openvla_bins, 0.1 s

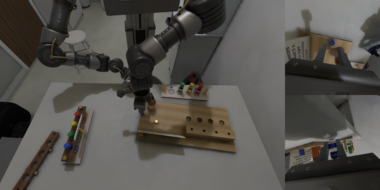R 12 -36 786, 76 62 22, 47 -74 48, 23. L -4 58 647, 1 54 84, 14 -83 53, 36. Base. Camera 666, -1 -54 -84

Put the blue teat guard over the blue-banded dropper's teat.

128 128 128 128 128 128 0 128 131 131 129 128 128 84 128 128 128
